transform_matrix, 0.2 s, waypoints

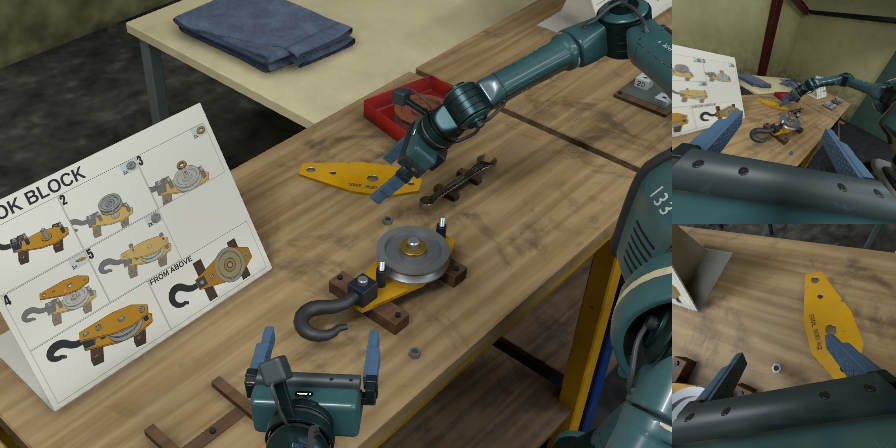R 571 -240 83, 61 11 -78, 18 -98 1, 110. L 438 320 260, 28 -96 -7, -95 -29 8, 110. Base. Camera 140 946 996, 31 -71 -63, -91 -40 0
right matrix: 0.770 0.184 0.611 0.571 0.152 -0.983 0.105 -0.240 0.619 0.012 -0.785 0.083; gripper: 0.110
left matrix: 0.092 -0.955 0.283 0.438 -0.045 -0.288 -0.957 0.320 0.995 0.075 -0.070 0.260; gripper: 0.110
base: 0.000 0.000 0.000

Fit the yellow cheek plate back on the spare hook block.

right matrix: 0.750 0.185 0.635 0.622 0.154 -0.983 0.104 -0.310 0.643 0.019 -0.765 0.068
left matrix: 0.092 -0.955 0.282 0.438 -0.045 -0.287 -0.957 0.320 0.995 0.075 -0.070 0.261
